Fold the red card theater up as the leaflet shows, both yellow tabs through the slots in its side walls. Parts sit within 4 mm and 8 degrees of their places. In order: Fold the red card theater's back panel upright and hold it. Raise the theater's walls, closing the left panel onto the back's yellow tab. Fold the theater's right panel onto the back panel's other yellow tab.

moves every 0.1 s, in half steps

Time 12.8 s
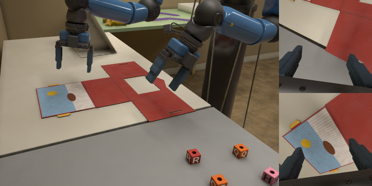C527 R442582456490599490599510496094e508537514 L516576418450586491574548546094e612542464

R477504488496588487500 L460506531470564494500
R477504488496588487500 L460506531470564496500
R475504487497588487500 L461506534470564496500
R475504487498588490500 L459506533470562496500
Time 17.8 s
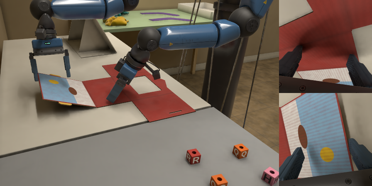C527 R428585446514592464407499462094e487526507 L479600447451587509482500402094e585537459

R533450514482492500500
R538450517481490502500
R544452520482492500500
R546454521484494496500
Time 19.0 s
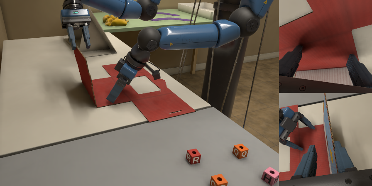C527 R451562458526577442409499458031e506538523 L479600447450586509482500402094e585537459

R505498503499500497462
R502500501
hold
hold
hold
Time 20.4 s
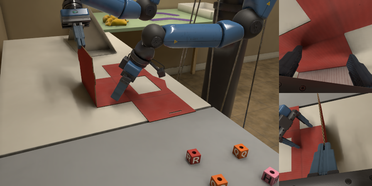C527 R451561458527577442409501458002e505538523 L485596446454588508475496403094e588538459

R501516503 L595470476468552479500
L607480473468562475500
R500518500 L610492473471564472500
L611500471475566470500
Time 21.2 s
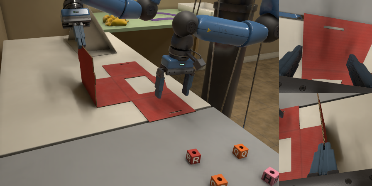C527 R451561458527577442409500458002e506538523 L530594434493600498407493463094e608542463

L541508489497516492500
L519506494
L504502497
hold
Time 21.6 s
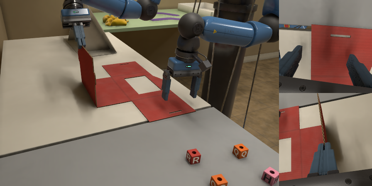C527 R451561458527577442409500458002e506538523 L534594433494600498406494468094e611542464

hold
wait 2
L496502500
L493502501
hold
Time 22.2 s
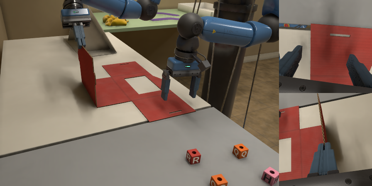C527 R451561458527576442409500458002e506538523 L534595434494600498406494467094e611542464

hold
L496502498
hold
L496506498
L495518497
L493526496
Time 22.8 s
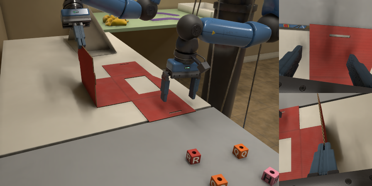C527 R451561458527576442409500458002e506538523 L533597433494600498406494467094e610542464

L495524497
L495520497
L495518497
L491514496
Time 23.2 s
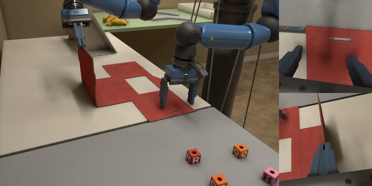C527 R451561458527576442409500458002e506538523 L533601433495600498406494467094e610542463

L487506494
L481506488
L478506487
R496518498 L479506487
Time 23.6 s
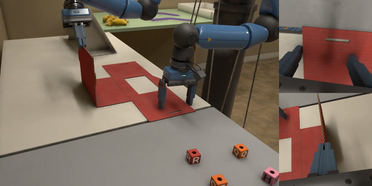C527 R452561458527576441409499458002e506538523 L531602432496600499406496467094e607542462

L481504488
L482500491496502504500
L484494492494502504500
L485486495488500501500
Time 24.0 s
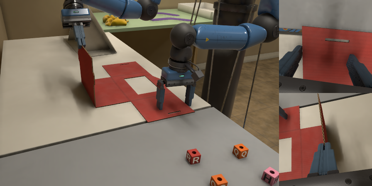C527 R451561458526576441409500459002e506538523 L530601431497600497405496468094e605542462

L487480496472498497500
L488478496460494495500
L489478495458486495500
L488474492461484498500
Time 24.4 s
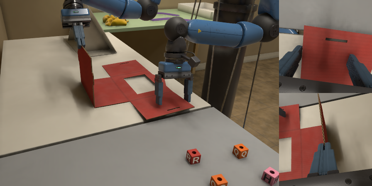C527 R451561458526576441409499459002e506538523 L529597430503596472407492464094e605542463

L487466494468488502500
L487460496475494505500
R501516498 L481452497480502504500
L476446499483508503500
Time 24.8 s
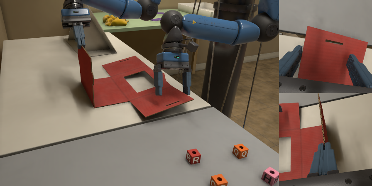C527 R451561458526576441409499459002e506538523 L528589429504588453409484463094e605542464

R501514498 L467440499488514505500
L462438501489522508500
L455434500488528510500
L450436502488530510500
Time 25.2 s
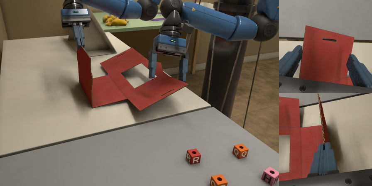C527 R451561458525576440409498459002e506538523 L522575429493584446405478479094e604541465

L444440501486532511500
L439444501483536512500
L438448503485536512500
L439456501488536510460
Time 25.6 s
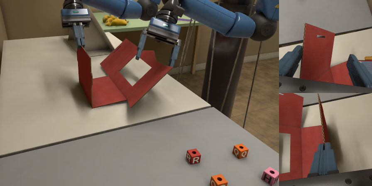C527 R451561458525576440409498459002e506538523 L510563430473576441405471506094e602541465

L445466495494534504460
L448478487499534497460
L446488482504534488500
L445496481506532483460
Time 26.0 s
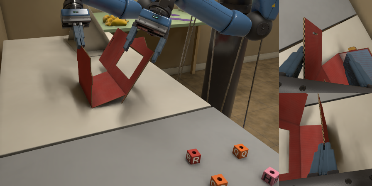C527 R451561458525576440409498459002e506538523 L499557427460576449409473531073e596540464

L445502481510530480460
L445508479512530477460
L448512478510530471460
L451514482511532470470
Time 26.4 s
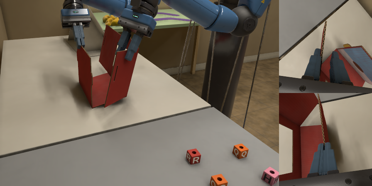C527 R451561458525576440409498459002e506538523 L487558423465586463415487551015e581536459

L453514487510534471500
L456512494505534476500
L460512500505534482500
L467512504504532488500
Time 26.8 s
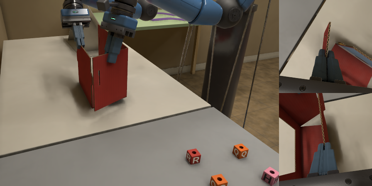C527 R451561458525576440409498459002e506538523 L477561422475594477429499570006e567528454

L477510506503528495500
L484508505501520498500
L490504502500510500500
hold
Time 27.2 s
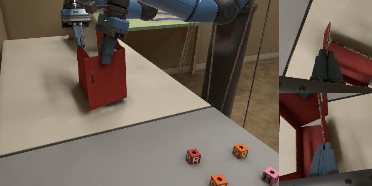C527 R451561458525576440409498459002e506538523 L474562424476595482440500580006e563526453

hold
L499506502498504504500
R504514497504496496500 L500512504497508505500
R502512496 L500514504497510505500
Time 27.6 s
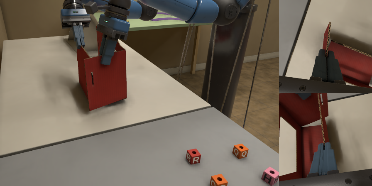C527 R451561458525576440409498459002e506538523 L474563424474595482442500582006e565527453

R502512496504496496500 L499512506500510504500
R502512496505496494500 L499514506500510504500
R502514496 L499514506498510504500
L497508505499510502500
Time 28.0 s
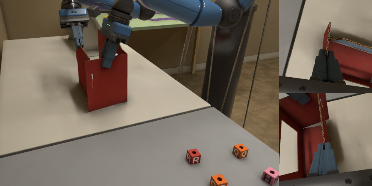C527 R450561458527576441409501459002e504537522 L474566426470594483449499586006e568529454

L496504504500512500500
L494502504502512501500
R507514499 L494502504502510501500
R507514499503496499500 L496502504500510500500
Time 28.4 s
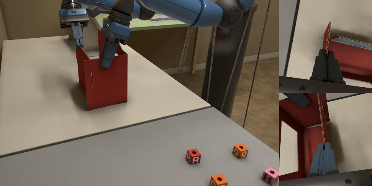C527 R450561458527576441409501459002e505537522 L474566427468594485456499590006e568529454

L496502504500510500500
R507514499 L496502504
L496502504500504500500
L495502506
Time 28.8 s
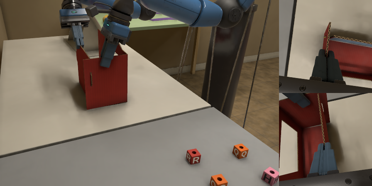C527 R450561458526576441409500459002e505538523 L473566428468594486460500592006e568529454

L494502508
L494502508
L494502508
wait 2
L492502507502498501500
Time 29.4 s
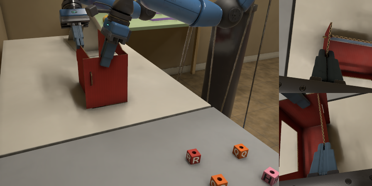C527 R450561458526576441409500459002e505538523 L473566429468594486461500592006e568529454

R504514497 L491502509
L492502512
L492502512
R506514496
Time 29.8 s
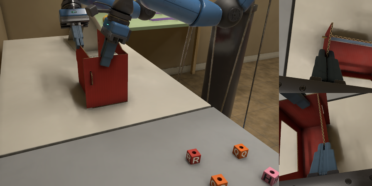C527 R450561458527576441409500459002e505538523 L473566429468594486460500592006e568529455

R508514497
L493502505
L492502503
hold
hold
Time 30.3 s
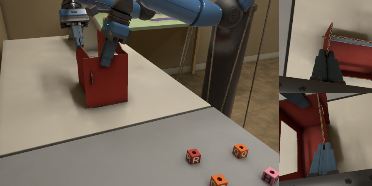C527 R450561458527576441409500459002e505538523 L473566429468594486460500592006e568529455

R503508499 L493504501
R497506501504498497516 L494504499
R497504501
L497504501500498500500
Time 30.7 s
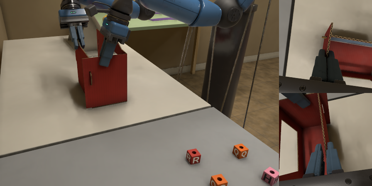C527 R449562458528576442409501458017e504537522 L472566429467594487460499592006e568529455

R498502499501498498500
R499496502 L500504500501500498500
R494478513494500504500
R487460525487502509500
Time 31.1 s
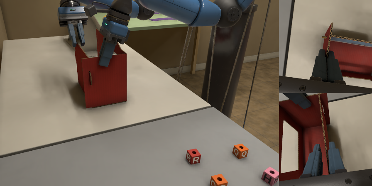C527 R448558460527575439409498458018e504537523 L472566429468594487460499592006e567529454

R488454541489506513500
R493458555496514516495
R503480562514524521500
R513500563530532520491
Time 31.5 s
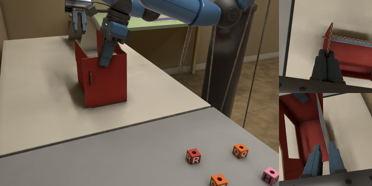C527 R448552472507580440405487471018e510540528 L472566429468594487460499592006e567529454

R519508565538536519500
R520508568539536520489
R520508571538536522500
R520508571538536522495
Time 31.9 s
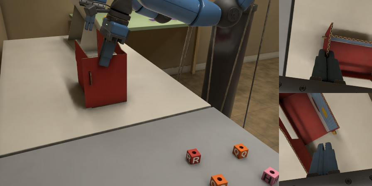C527 R452553488480593468403477493000e525542531 L472566429468594487460499592006e567529454

R523506570538536519500
R528506573535536520500
R543508575529530519500
R554516574523522516500
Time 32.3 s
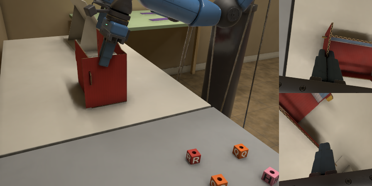C527 R461555504462593497408463509000e540541539 L472566429468594487460499592006e567529454

R544540556517516511500
R523558534510510507500
R495542511504502504500 L500504500
R470516494503494504500
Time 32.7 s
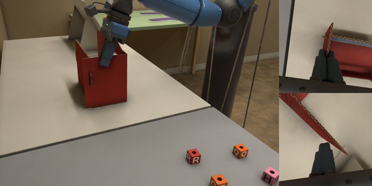C527 R463564510457590505411457511000e552538548 L473566429468594487460499592006e567529454

R451502486502482505500
R443500485500470509500
R438500476498464513500
R437500466497462514500
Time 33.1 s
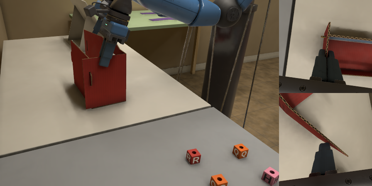C527 R451564506451587494414450491000e548540542 L472566429468594486459500591006e567528455

R439500452497462514500
R446500442498466513500
R458500436497472510500
R471500434497478505500
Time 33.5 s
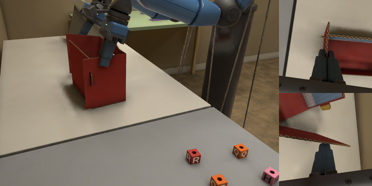C527 R440564493447582480423443472000e540541538 L473566429469594485458500591006e567528455

R487500442498484504500
R498500454499488502500
R504500466500490500500
R505500473500492500500
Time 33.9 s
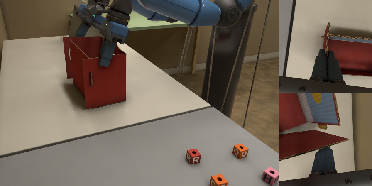C527 R440564484448582476426443465000e535542536 L473566429469594486459500591006e567528455

R505500480
R505500485
R505500485
R505500485
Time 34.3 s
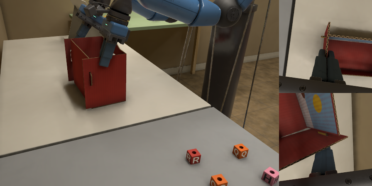C527 R441564480448582475426443464000e534542536 L473566429468594486459500591006e567528455

R505500489
R504500491
R504500493
hold
hold
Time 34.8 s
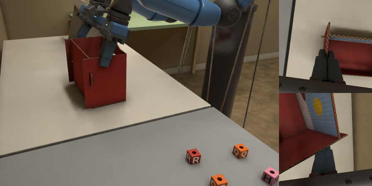C527 R442564479448582475426443464000e534542536 L473566429468594486459500591006e567528454

R497502505
R493502514 L498504504502502501516
R494500513
L500504500500500500500
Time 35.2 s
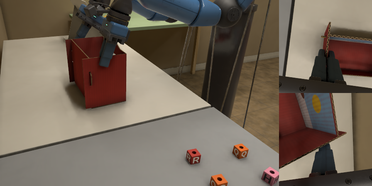C527 R441564481448582475426443464000e535542536 L473566429468594487460499592014e567529454

L500500500
R499500502 L502494501499500502504
R497494510 L505478503497500505500
R496488521500500500522 L513460505496500509511
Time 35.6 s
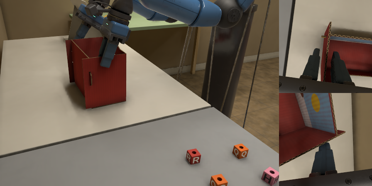C527 R440564482448582475426443464000e535542536 L473564429467593486460500592026e568529455

R495484536 L528446503494496513500
R493480550500500500540 L542442497493492514516
R491478554500500500540 L556450490493486514500
R492478552500500500540 L568462485493480514513
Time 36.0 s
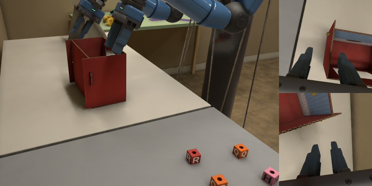C527 R438560491448582475426443464032e536542536 L482553429458588479454500589053e578534457

R494480544500500500530 L564472483494480513500
R494484535500500500524 L555478483493484510506
R495488527 L540484487495488506500
R495492520 L527490491497492505500
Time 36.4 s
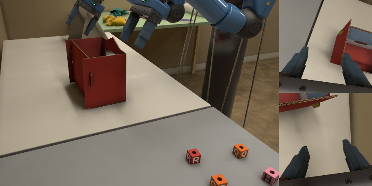C527 R437556500449582474426443464071e537542535 L494547426454583469444499583070e589538459

R497496510 L513494496
L504498500498498499500
L500500500
L500500500500500500500
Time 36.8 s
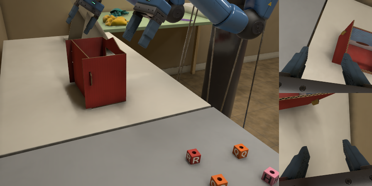C527 R437555501449582474426443464071e537542535 L496547425454583468442500581070e590539460

L500500500
hold
R502498501 L502500501
R504498502 L504500502
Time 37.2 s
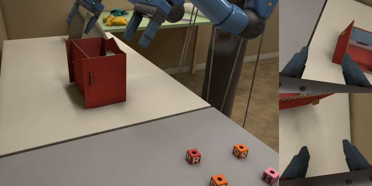C527 R437555501449582475426443464071e537542535 L496547425454583468442499581070e590539460

hold
hold
hold
hold
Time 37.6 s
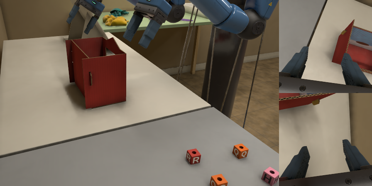C527 R437555501449582475426443464071e537542535 L496547425454583468442499582070e591539460

hold
hold
hold
hold
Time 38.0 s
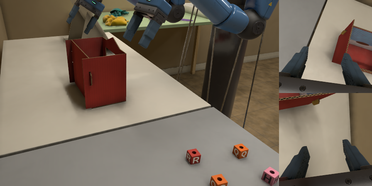C527 R437555501449582475426443464071e537542535 L496547425454583468442499582070e591539460

done
